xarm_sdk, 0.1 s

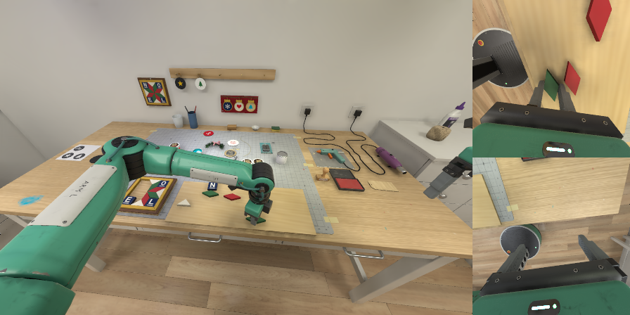R 408 -526 262, 0 0 -100, 0 -100 0, 110. L 472 -61 28, 0 0 -100, 88 -47 0, 29. Base. Camera 141 0 564, 79 3 -61, 3 -100 0
right.set_servo_cartesian([408.2, -525.6, 262.2, 179.8, 0.2, 0.0])
right.set_gripper_position(850)
left.set_servo_cartesian([471.5, -60.6, 28.0, -179.8, -0.2, 62.2])
left.set_gripper_position(221)
base.move(0.0, 0.0, 0.0)

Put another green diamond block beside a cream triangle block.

right.set_servo_cartesian([408.2, -525.5, 262.2, 179.8, 0.2, 0.0])
left.set_servo_cartesian([471.5, -60.6, 31.1, -179.8, -0.2, 62.2])
left.set_gripper_position(185)
base.move(-0.1, 0.1, 0.0)
